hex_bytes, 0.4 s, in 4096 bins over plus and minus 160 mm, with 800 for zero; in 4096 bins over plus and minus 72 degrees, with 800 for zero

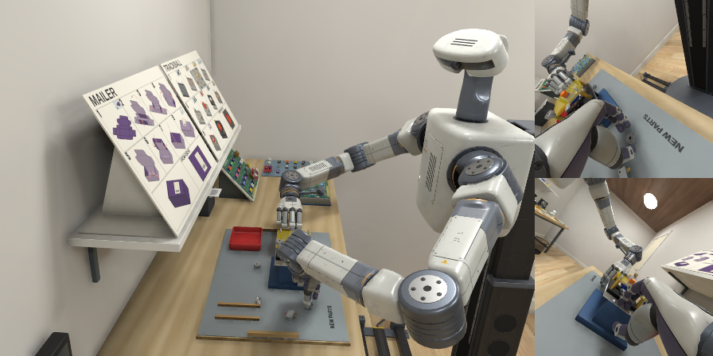R 94 644 1180, -3 81 -59, -3 -59 -81, 28, tips 15 25 124, 24 68 126, 6 69 125, -10 40 66, -22 39 59. L 123 687 943, -1 100 1, -32 0 -95, 30, tips 15 -23 124, 24 -68 126, 7 -67 126, -10 -42 58, -22 -41 52. Base. Camera 1579, 1 36 93, 100 -2 0

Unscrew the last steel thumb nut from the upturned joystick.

800800800800800800DCD80080080080080080080080080080080080080080080070E73B4527FE80B6F3B4C7FF7D87FF8008197FD80080080080282384A7FF80083E800800800
